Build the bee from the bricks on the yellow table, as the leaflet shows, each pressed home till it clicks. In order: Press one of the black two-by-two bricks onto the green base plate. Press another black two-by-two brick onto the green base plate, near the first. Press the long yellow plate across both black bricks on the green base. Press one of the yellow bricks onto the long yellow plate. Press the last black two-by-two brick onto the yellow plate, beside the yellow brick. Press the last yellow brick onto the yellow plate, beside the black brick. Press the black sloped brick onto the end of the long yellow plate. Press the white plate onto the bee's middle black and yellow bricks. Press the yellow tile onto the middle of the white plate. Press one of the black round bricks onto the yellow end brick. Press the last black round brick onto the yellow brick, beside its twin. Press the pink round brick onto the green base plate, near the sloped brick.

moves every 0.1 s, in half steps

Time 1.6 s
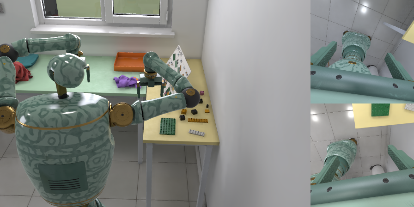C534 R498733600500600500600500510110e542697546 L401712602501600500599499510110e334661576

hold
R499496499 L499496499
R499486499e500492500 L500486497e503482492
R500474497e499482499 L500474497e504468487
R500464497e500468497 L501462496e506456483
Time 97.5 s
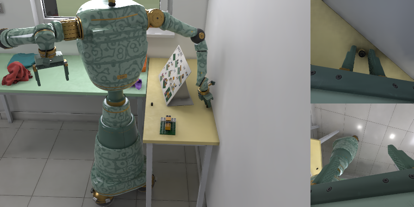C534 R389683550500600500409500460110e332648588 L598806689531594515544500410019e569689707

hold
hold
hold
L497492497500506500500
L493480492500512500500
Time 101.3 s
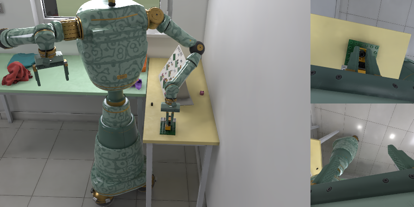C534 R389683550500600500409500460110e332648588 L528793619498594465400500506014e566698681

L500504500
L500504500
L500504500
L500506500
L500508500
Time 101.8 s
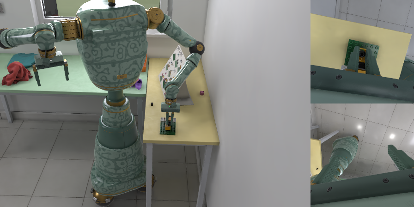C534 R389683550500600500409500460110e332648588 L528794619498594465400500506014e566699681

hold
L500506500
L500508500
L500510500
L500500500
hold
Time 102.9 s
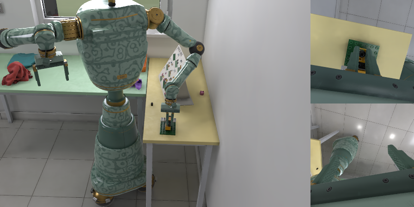C534 R389683550500600500409500460110e332648588 L528794619498594465400500506019e566699681

hold
hold
L499490502
L499476502500502500524
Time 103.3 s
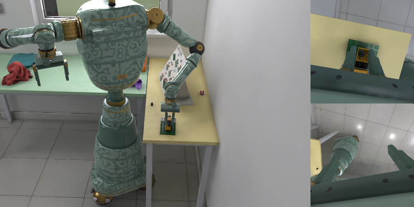C534 R389683550500600500409500460110e332648588 L527793620498594465400500507041e566699681

L496466516502512501500
L489462533506526500500
L477468561510540497500
L468480585511552496500
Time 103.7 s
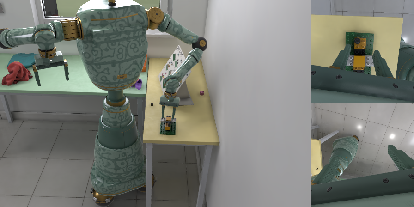C534 R389683550500600500409500460110e332648588 L525786626493595470403500523050e570693684

L463492603513560496500
L461498606513562494500
L463504605512562492500e505490515
L464508607512562492500e501496510
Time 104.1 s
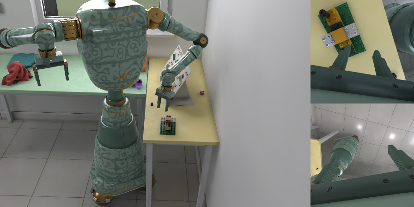C534 R389683550500600500409500460110e332648588 L516786650487598484425500566050e572689690

L464510607510560491500e499504509
L464514607510560491500
L465516603507562489500
L466520602507562488500
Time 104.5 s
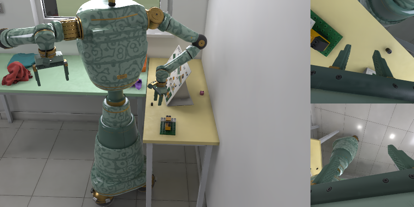C534 R389683550500600500409500460110e332648588 L509789672490599496461500592050e570692691

L469522595505556488500e477538515
L471524584503550489500e475540520
L477526570501544491500
L481526554501536491500
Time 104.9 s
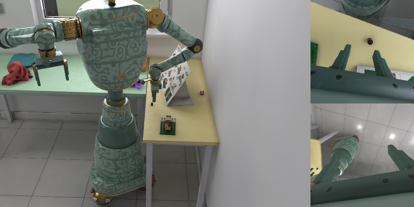C534 R389683550500600500409500460110e332648588 L503794689497600500495500600050e566700694

L488524535500526494500e480528510
L492522521501520496500e484522515
L499514511
L499506504500504500500
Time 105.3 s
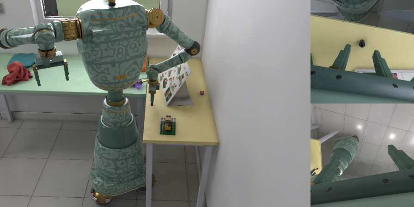C534 R389683550500600500409500460110e332648588 L502798693500600500507500600050e562704696

hold
hold
L498512499
L496526499499498498500
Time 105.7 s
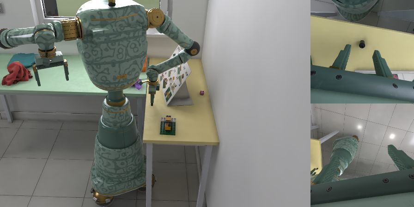C534 R389683550500600500409500460110e332648588 L502800692500600500507500600050e562705696

L496534499
L496534499
L498528499
L500520500
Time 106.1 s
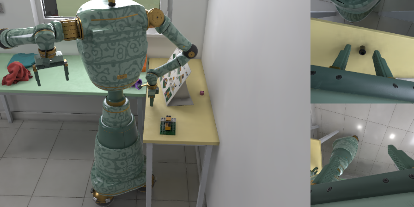C534 R389683550500600500409500460110e332648588 L501807692500600500507500600050e559709695

L500510500
hold
hold
L501500502500500500460
L501500502500500500460
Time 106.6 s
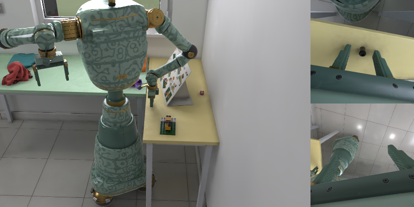C534 R389683550500600500409500460110e332648588 L501807692500600500507500600045e558709694

L501500502500500500460
L500500500500500500485
hold
hold
L500498500
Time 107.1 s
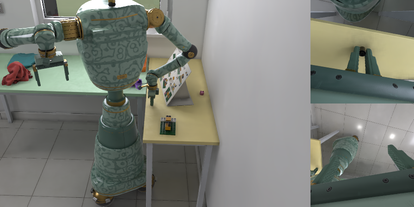C534 R389683550500600500409500460110e332648588 L501808692500600500507500600014e558709695

L501488498
L502474493
L506462477
L512456459
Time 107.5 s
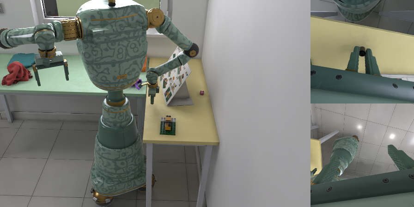C534 R389683550500600500409500460110e332648588 L502802689500600500507500600014e560707695

L520454435e527468471
L525454417
L527458404
L528462401
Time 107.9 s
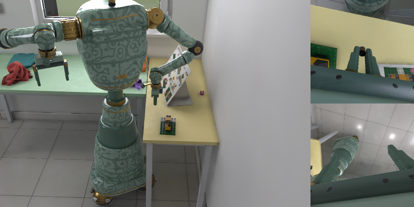C534 R389683550500600500409500460110e332648588 L507793674500600500507500600014e565700688

L529466397
L531472396
L530478394e508474443
L530478394e505474440
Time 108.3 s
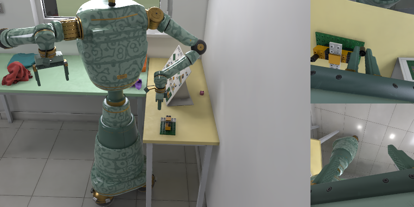C534 R389683550500600500409500460110e332648588 L514787650500600500507500600014e568694678

L530482394
L529488395
L526496402
L524502413
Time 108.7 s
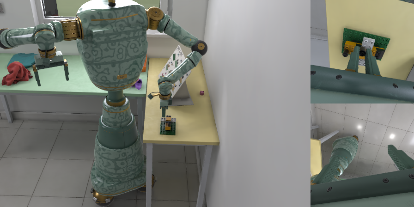C534 R389683550500600500409500460110e332648588 L519785629500600500507500600014e567691666

L520516435
L512528459
L506532479
L502526493
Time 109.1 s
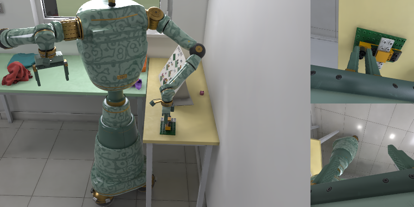C534 R389683550500600500409500460110e332648588 L522790621500600500507500600014e564693661

L501516502
hold
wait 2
L502500501
L506502500
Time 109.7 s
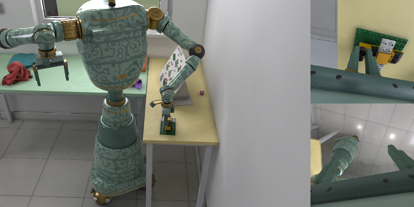C534 R389683550500600500409500460110e332648588 L522792621500600500507500600014e563694661

L508504500
L508506500
L504506501
L500506500
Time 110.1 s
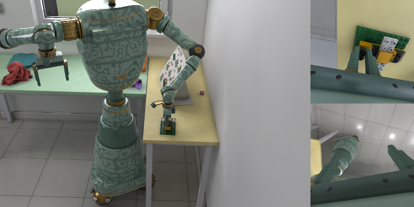C534 R389683550500600500409500460110e332648588 L523793621500600500507500600014e563694661

L498504501
L498504501
L500504500
L500504500
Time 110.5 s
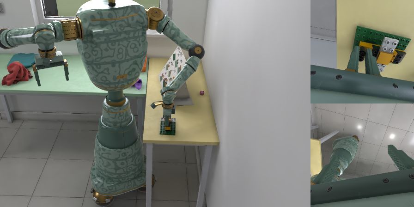C534 R389683550500600500409500460110e332648588 L523794621500600500507500600014e563695661

L500506500
hold
L501506502
L501506502
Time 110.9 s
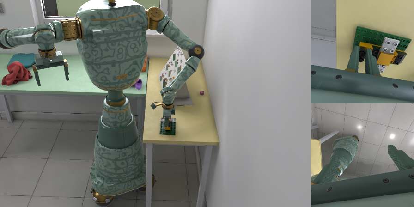C534 R389683550500600500409500460110e332648588 L523795621500600500507500600014e562695661

L500506500
L500508500
L500510500
L500500500
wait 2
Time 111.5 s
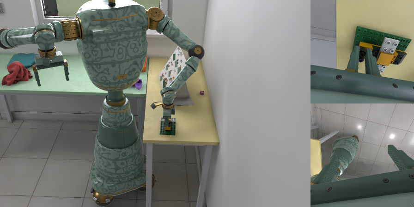C534 R389683550500600500409500460110e332648588 L523795621500600500507500600014e562695661

hold
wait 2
L501500502500500500512
hold
hold
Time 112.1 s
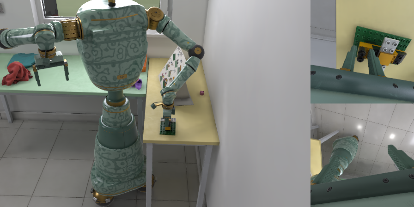C534 R389683550500600500409500460110e332648588 L523795621500600500507500600026e562695661

hold
L500496500
L500484500
L505472503501496502517
L520464511501484502500
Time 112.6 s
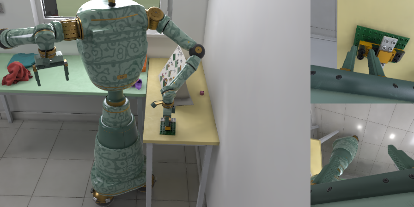C534 R389683550500600500409500460110e332648588 L524792621499600500506500600028e564693662

L542464523501472502500
L566470538501458502500
L585480551499448504500
L595486557499442504500
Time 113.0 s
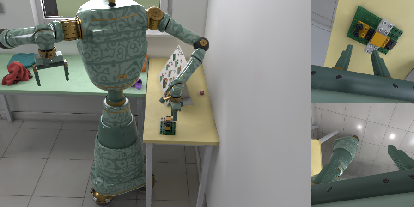C534 R389683550500600500409500460110e332648588 L536786628498600499478500598043e571687674

L595490559499442504500
L595492563499442504500
L591494564497444503500
L590494569497442503500
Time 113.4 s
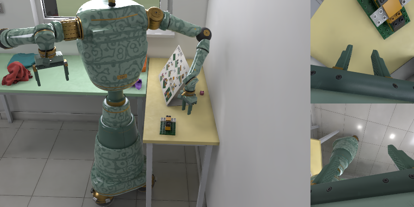C534 R389683550500600500409500460110e332648588 L555784641495600496440500580043e576679691

L587496572497442503500
L582498577499442502500
L577500581499444502500
L569500588496444501500
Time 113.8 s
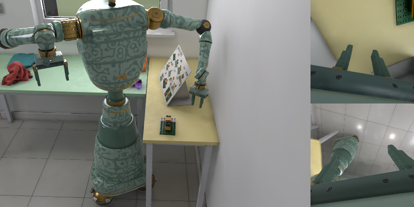C534 R389683550500600500409500460110e332648588 L573783657495600493413499549043e576672705

L560502595496444501500
L547506601496442501500
L537508608496442499500
L525510609496442499500
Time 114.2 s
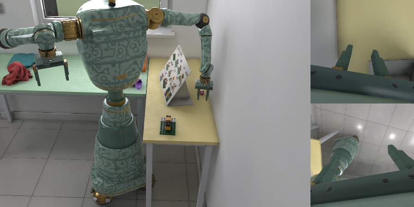C534 R389683550500600500409500460110e332648588 L583784677499599488400500509043e574666715

L517512610496442499500
L511514612496442499500
L507518611496444499500
L511520612497442497500
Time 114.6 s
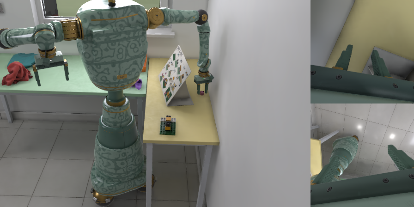C534 R389683550500600500409500460110e332648588 L586787700505599485405500468043e573664720

L514522609497444497500
L518524601497448497500
L521526588498452499500
L519526569498460499500
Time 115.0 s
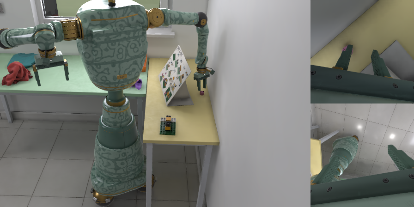C534 R389683550500600500409500460110e332648588 L590793721511598486424500435043e572668720

L517526555499466498500
L513524536499476498500
L506522519499484498500
L502512508499492498500
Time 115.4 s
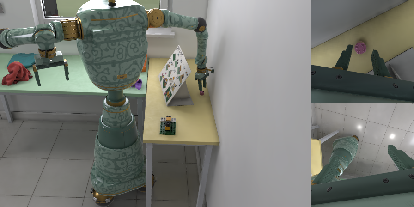C534 R389683550500600500409500460110e332648588 L592798729515598488438499421043e571676718

L501504502
hold
hold
L500512500
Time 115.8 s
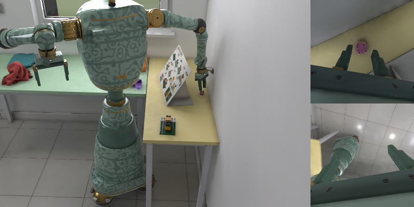C534 R389683550500600500409500460110e332648588 L592798730515598488439500421043e571677718

L502526499500502500500
L500534500
L500532500
L500528500
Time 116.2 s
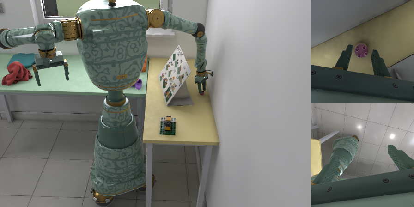C534 R389683550500600500409500460110e332648588 L593805729515598487438499421043e569684715

L501520502502500499460
L500510500500500500460
L500502500500500500468
L500502500
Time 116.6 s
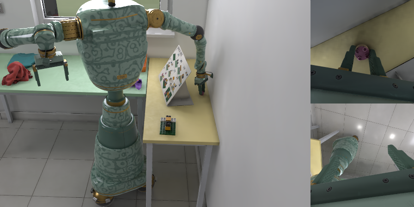C534 R389683550500600500409500460110e332648588 L593807730515598488438500421030e568687715

L500500500
L499490498
L496476493500502500500
L487462477500508500500
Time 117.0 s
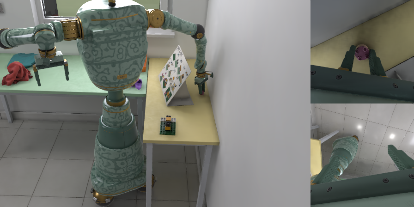C534 R389683550500600500409500460110e332648588 L592805729515598488438500422030e569684715

L479454458500516500500
L472456442500536500500
L468458430498554501500
L470464423499564502500
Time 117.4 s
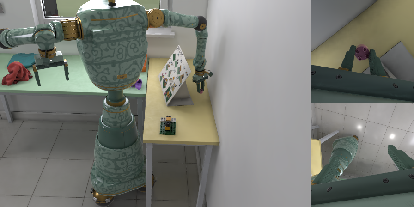C534 R389683550500600500409500460110e332648588 L587796718512598485421500438030e572671719

L474466420499566502500
L479470417500568500500
L483472417500566500500
L488478426500558500500
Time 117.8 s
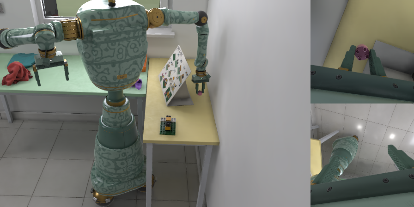C534 R389683550500600500409500460110e332648588 L583789701504598481402500482030e572665720

L491482436498548501500
L491482438499548502500
L487482431499554502500
L479482423499562502500
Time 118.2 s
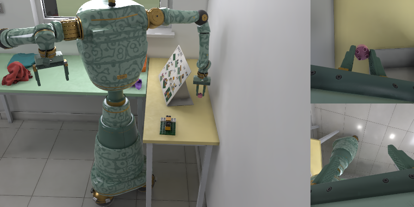C534 R389683550500600500409500460110e332648588 L581786687496598481402500519030e573664719

L468486422498564501500
L453490429500564500500
L440494439500564500500
L430496450500566500500
